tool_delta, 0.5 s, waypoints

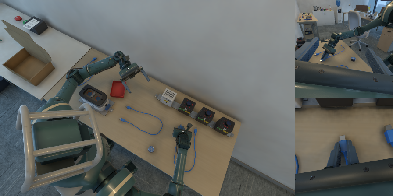R 282 1073 318, 16 74 65, 97 0 -24, 15. L -8 773 466, 55 7 -84, -83 20 -52, 110. Base. Camera 1889, 4 89 45, 100 -5 0

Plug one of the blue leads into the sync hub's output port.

R515498480496501500485 L499499500500500500500 B500500500
